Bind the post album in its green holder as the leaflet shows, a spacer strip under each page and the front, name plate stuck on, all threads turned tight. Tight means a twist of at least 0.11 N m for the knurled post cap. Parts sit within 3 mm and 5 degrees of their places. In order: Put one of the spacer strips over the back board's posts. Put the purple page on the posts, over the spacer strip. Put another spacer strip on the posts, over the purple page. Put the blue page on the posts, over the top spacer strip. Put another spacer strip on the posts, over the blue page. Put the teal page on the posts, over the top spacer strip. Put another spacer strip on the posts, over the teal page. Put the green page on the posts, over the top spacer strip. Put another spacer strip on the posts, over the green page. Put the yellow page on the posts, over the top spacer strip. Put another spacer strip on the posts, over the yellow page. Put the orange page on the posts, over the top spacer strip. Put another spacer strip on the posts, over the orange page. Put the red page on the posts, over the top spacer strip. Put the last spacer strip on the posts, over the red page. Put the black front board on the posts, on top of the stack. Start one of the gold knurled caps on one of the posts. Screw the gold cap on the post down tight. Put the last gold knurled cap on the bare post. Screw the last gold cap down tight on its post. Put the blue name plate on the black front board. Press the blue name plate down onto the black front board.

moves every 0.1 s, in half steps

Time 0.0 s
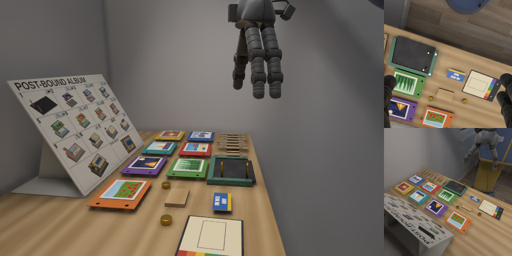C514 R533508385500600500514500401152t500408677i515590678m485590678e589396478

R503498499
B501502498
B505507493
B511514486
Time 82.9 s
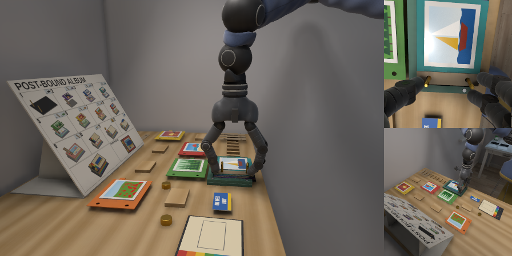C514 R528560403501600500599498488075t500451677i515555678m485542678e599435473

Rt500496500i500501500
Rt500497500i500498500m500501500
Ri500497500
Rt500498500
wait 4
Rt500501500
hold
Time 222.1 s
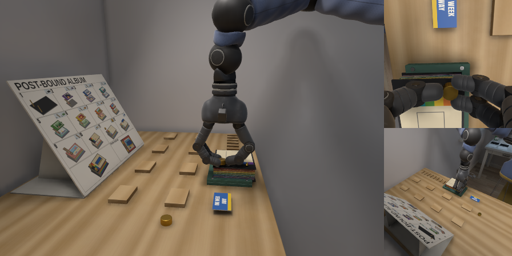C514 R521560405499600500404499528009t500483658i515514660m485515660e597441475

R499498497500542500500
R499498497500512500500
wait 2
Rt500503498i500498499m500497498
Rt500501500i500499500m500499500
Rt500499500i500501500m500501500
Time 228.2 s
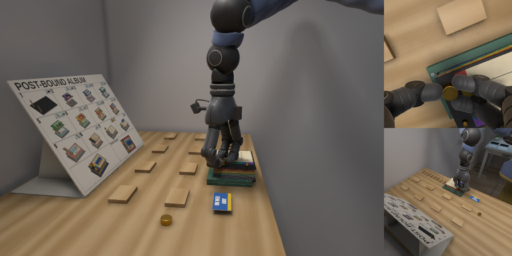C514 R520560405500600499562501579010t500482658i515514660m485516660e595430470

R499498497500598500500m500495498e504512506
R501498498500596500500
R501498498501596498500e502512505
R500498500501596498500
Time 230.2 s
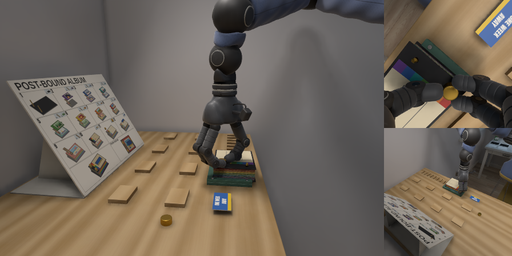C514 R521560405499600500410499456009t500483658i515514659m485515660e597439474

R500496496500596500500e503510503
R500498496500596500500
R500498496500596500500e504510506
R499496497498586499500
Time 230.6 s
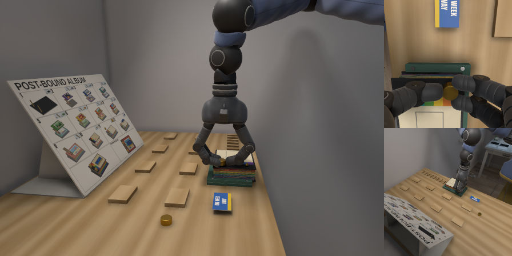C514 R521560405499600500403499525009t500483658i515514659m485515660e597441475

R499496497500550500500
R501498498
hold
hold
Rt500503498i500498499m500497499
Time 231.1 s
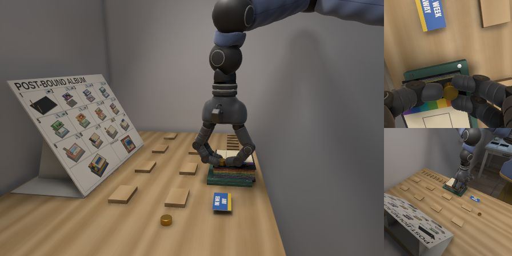C514 R521560405499600500408499538010t500482658i515514659m485515660e597441475

Rt500501500i500499500m500499500
Rt500499500i500501500m500501500
Rt500498500i500503500m500503500
Rt500496500i500504500m500504500
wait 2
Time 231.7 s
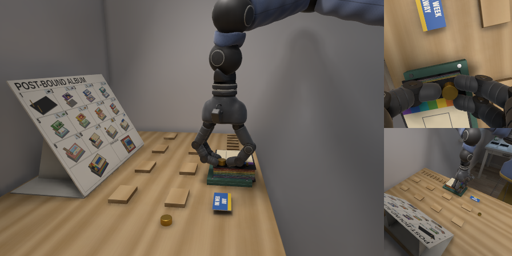C514 R521560405499600500408499538017t500479659i515518659m485519661e597441475

Ri500502500m500502500
R502496496500496500500
R502496496500480500500
R501496498500460500500e504498500
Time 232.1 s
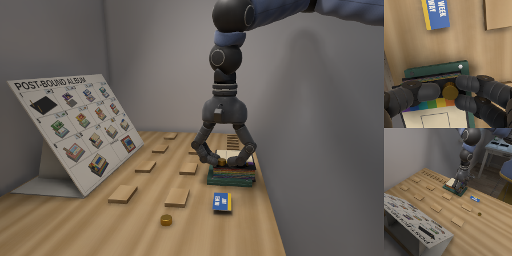C514 R521560405499600500404499529020t500478659i515520659m485521661e597441475

R500498500500434500500
R500498500500414500500e504496500
R500498500500406500500
R498496499500404500500e503496499
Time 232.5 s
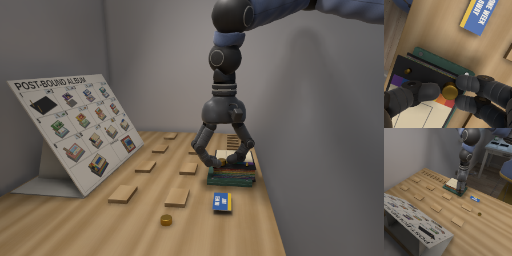C514 R521560405500600500406499467020t500478659i515520660m485521660e597440474

R498496499500404500500i500501501
R501496498500404500500e504496500
R501498498500406500500
R499498497502406501500e502496501
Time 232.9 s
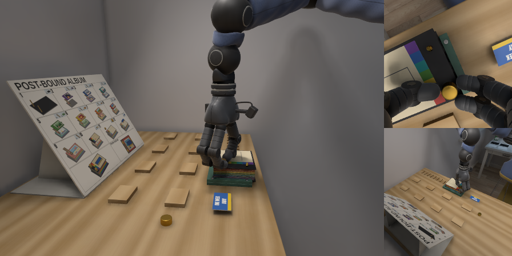C514 R521560406500600500450499413020t500478659i515520660m485521660e597439474

R498498499502406501500
R499496497500406500500e503494499
R499496497500404500500
R499496497500404500500e503494499
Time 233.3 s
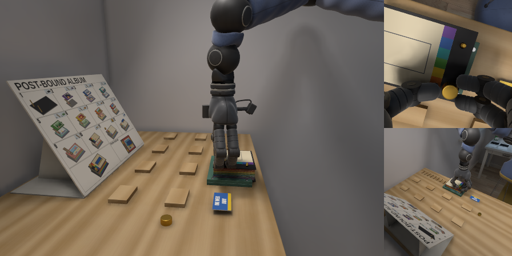C514 R520560406500600500519500402020t500478659i515520660m485521660e597437473

R499498497500406500500
R497498497500406500500e499492497
R498498495499406502500
R500496496499404502500e503494497
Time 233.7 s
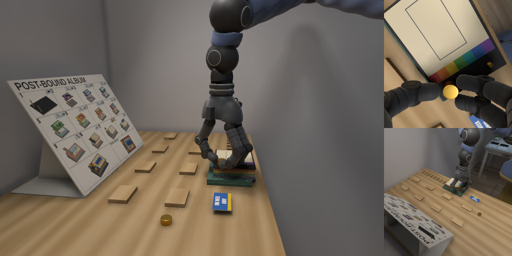C514 R520560406499600499578500437020t500478659i515520660m485521660e596435472

R502498496500404500500
R501498494502404501500
R501498494502406501500e500496500
R500496496500406500500e503492499
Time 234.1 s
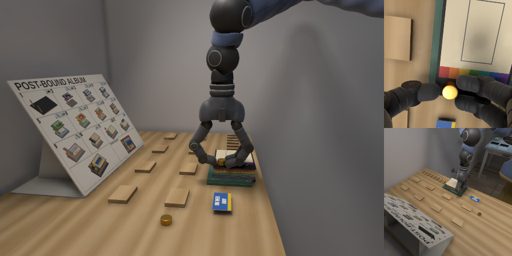C514 R520560405500600500600500503020t500478659i515520660m485520660e595433471

R500496496500404500500
R502498496500404500500e504494500
R502498495500406500500
R502496495500406500500e504492500
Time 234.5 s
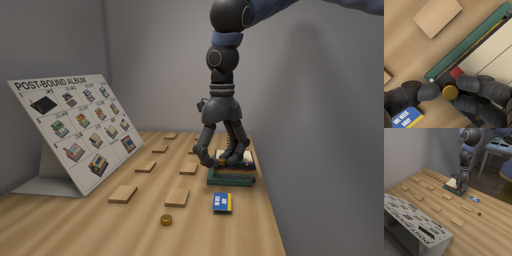C514 R520560405500600500574500568020t500478659i515520660m485521660e595431470

R502496495499404502500
R502496496499406502500e505494498
R503498497500406500500
R503498499500430500500
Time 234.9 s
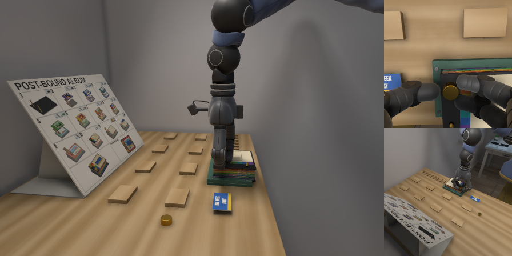C514 R520560404500600500514500599020t500478659i515520660m485521660e595429469

R501498498500468500500
hold
hold
Rt500501500i500499500m500499500
Rt500505500i500495500m500495500
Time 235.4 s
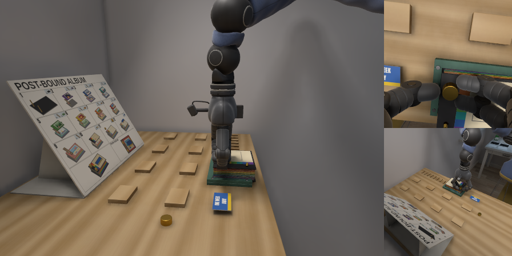C514 R520560404500600500507500600019t500478659i515520660m485520660e595429469

hold
Rt500505500i500495500m500495500
R502498496t500501500i500495500m500500499
Rt500499499i500499499m500499499
Rt500503497i500496497m500495497
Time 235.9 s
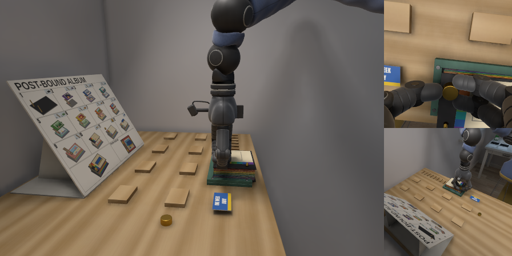C514 R520560404500600500507500600013t500481658i515515661m485517660e595429469

Rt500507495i500494496m500492496
hold
R501498498500510500500t500507497
R501500498500526500500i500494498m500494498e503504503
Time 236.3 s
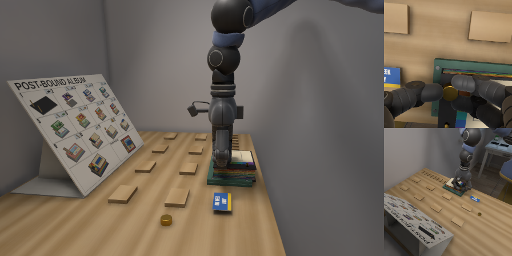C514 R520560404500600499512501599009t500483657i515514659m485515659e595429469

R499500497500552500500
R498498499500578500500
R498498499500592500500t500507497m500493498e504514506
R500500500501598498500t500508496i500493497m500493497
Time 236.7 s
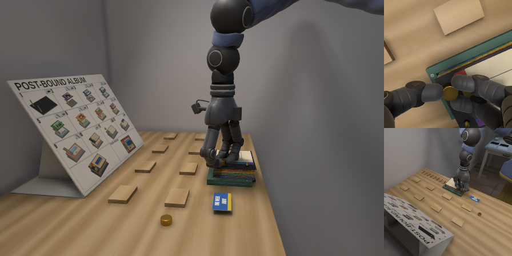C514 R520560405499600499565501576008t500483657i515514659m485515660e595431470

R499498497501598498500t500510495i500492496m500491496e502512505
R499498497500598500500
R500500500502598501500t500511495i500491496m500491496e506512507
R502500501502598501500
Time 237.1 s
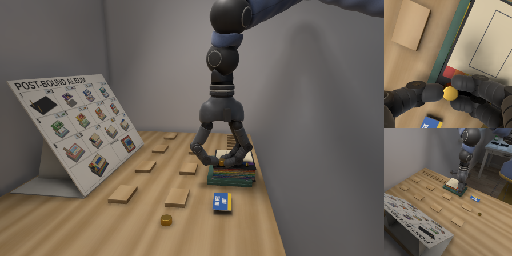C514 R520560405499600500599501513008t500484657i515513659m485514660e595432471

R503498499500598500500e506512507
R502498501500598500500
R502498501500598500500
R503500499500598500500e506514507
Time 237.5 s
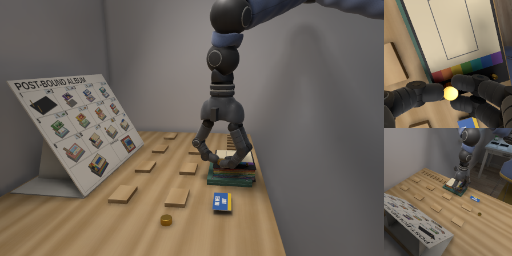C514 R520560406499600500583500444007t500484657i515514660m485514660e596435472

R503500499500598500500
R503498499501596498500e504512506
R503498499500598500500
R503498497500598500500e506510505
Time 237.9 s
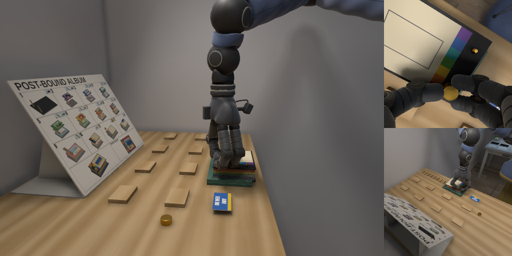C514 R520560406499600500524500403007t500484657i515514660m485514660e597437473

R503498497500598500500
R502498496501598498500e502510505
R502500496500598500500
R502500496500598500500e505510504
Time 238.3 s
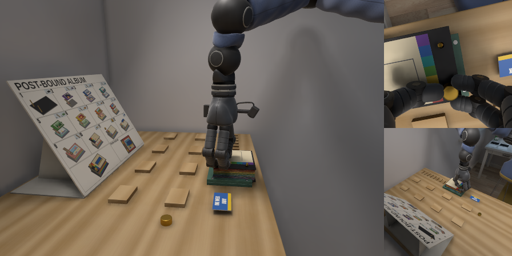C514 R521560406499600499453499412007t500484658i515513660m485514660e597438474

R502498496500598500500
R502498496501594498500
R502498496501594498500e502512505
R500498496500594500500
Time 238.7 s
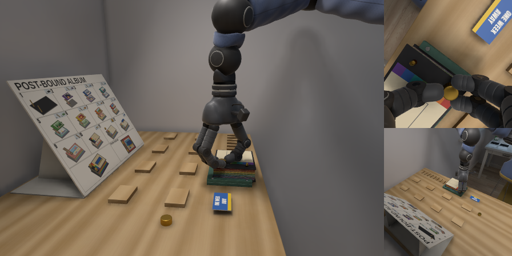C514 R521560405500600500411500455007t500484658i515513660m485514660e597440474

R500498496500594500500e503508503
R500498496500596500500
R499498497500592500500
R499500497500560500500i500494496m500489495e500508500
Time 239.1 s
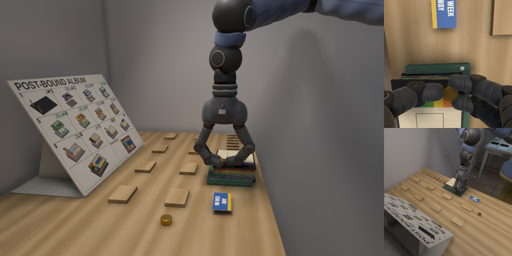C514 R521560405499600500404499527006t500484658i515510659m485516660e597442475

hold
hold
R500498500i500497498m500488495
Rt500509496i500498499m500490496
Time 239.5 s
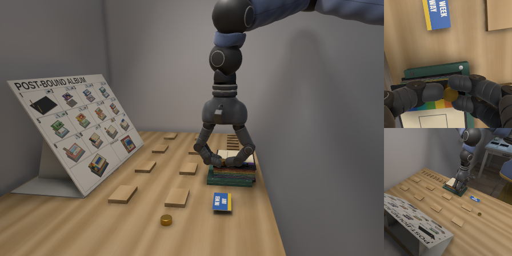C514 R521560405499600500405499531006t500484658i515509658m485516660e597441475

Rt500503498i500499499m500496498
Rt500499500i500501500m500501500
Rt500498500i500502500m500502500
Rt500497500i500503500m500503500
Rt500496500i500505500m500504500
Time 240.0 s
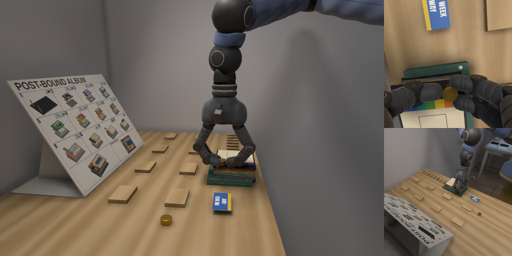C514 R521560405499600500405499531012t500480658i515511658m485518660e597441475

Rt500490502i500515501m500509500
R503498499500500500500t500490502i500517501m500510500
Rt500490502i500515501m500510500
Rt500493501i500505500m500503500
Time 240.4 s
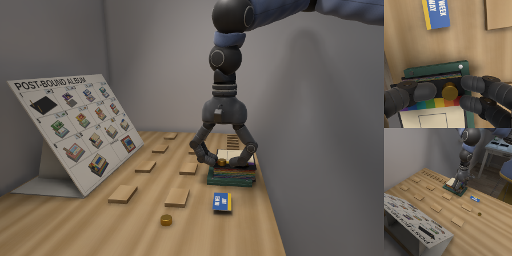C514 R521560405499600500405499532032t500473659i515526660m485527660e597441475

R502498496i500499501m500498501
R500480496m500496500
R498458495t500501500m500498500
R486450476500492500500t500506498i500499499m500499499
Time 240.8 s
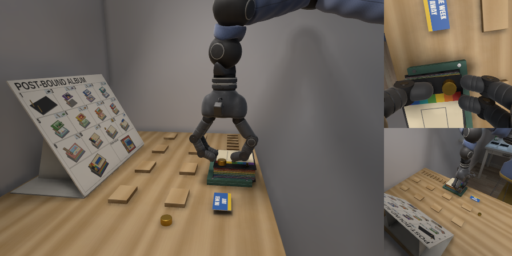C514 R521556405499600500405499532035t500468659i515526660m485526660e598439474

R472454455500482500500t500511497i500496498m500496498
R462470439501474498500t500501500i500499500m500499500e440470469
R459484436501468498500t500503499i500496499m500496499e432474465
R462494439500464500500t500498501i500501501m500501501e438486468
